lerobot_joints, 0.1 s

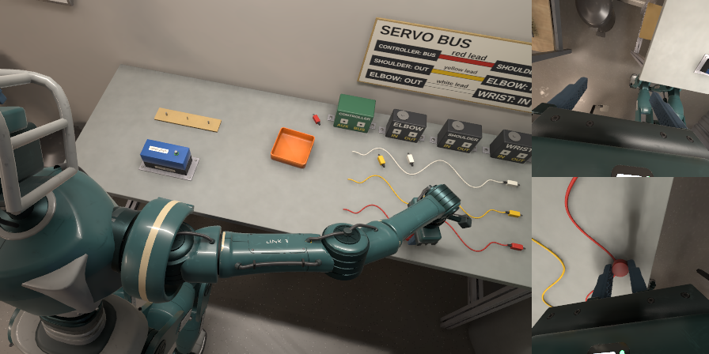R joints 79 77 -104 38 -71 72 32, 342 -733 24, 1 0 -100, -96 -28 -1, 27. L joints 6 112 8 116 116 -92 27, 333 395 268, 0 0 -100, 0 -100 0, 110. Torso joints 323. Base. Camera -143 -439 1031, 48 11 -87, 24 -97 1
{"right_j1.pos": 78.7, "right_j2.pos": 76.8, "right_j3.pos": -104.4, "right_j4.pos": 37.6, "right_j5.pos": -70.7, "right_j6.pos": 72.2, "right_j7.pos": 32.0, "right_grip.pos": 25, "left_j1.pos": 5.9, "left_j2.pos": 111.9, "left_j3.pos": 7.5, "left_j4.pos": 116.4, "left_j5.pos": 115.6, "left_j6.pos": -92.0, "left_j7.pos": 27.2, "left_grip.pos": 100, "t1.pos": 322.5, "forward.pos": 0.0, "left.pos": 0.0, "turn_left.pos": 0.0}

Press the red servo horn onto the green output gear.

{"right_j1.pos": 85.6, "right_j2.pos": 79.9, "right_j3.pos": -102.9, "right_j4.pos": 42.3, "right_j5.pos": -77.3, "right_j6.pos": 77.4, "right_j7.pos": 35.0, "right_grip.pos": 1, "left_j1.pos": 6.0, "left_j2.pos": 111.9, "left_j3.pos": 7.5, "left_j4.pos": 116.4, "left_j5.pos": 115.5, "left_j6.pos": -92.0, "left_j7.pos": 27.2, "left_grip.pos": 100, "t1.pos": 322.5, "forward.pos": 0.1, "left.pos": 0.2, "turn_left.pos": 0.0}
